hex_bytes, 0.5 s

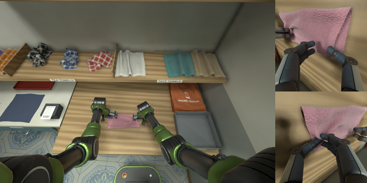R -16 978 422, -53 84 7, -85 -52 -10, 0, tips 0 -7 143, 12 6 144, -12 5 146. L -200 968 432, 52 85 0, -85 52 0, 32, tips 0 25 146, 12 -24 147, -12 -23 146. Base. Head 0 54. Camera 1002, 0 81 58, 100 0 0

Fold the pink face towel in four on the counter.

90592E5DB88D8699A2FFF800800800800800800800800800800800800800800800B8B800800800800800800800800800800800800800800
